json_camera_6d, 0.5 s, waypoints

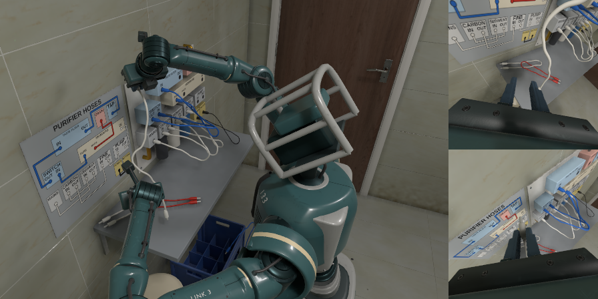R -254 -186 980, -44 22 87, 80 -34 49, 13. L -253 135 981, -34 12 93, 91 -22 36, 28. Base. Camera 1763, 1 -83 -56
{"right": {"position": [-0.254, -0.186, 0.980], "rotation": [-0.404, -0.914, 0.031, 0.804, -0.339, 0.489], "gripper": 0.013}, "left": {"position": [-0.253, 0.135, 0.981], "rotation": [-0.254, -0.967, 0.035, 0.905, -0.225, 0.361], "gripper": 0.028}, "base": [0.000, 0.000, 0.000]}

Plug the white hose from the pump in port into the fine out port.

{"right": {"position": [-0.254, -0.185, 0.980], "rotation": [-0.400, -0.916, 0.035, 0.809, -0.335, 0.483], "gripper": 0.000}, "left": {"position": [-0.267, 0.153, 0.989], "rotation": [-0.527, -0.835, 0.160, 0.747, -0.365, 0.556], "gripper": 0.027}, "base": [0.000, 0.000, 0.000]}
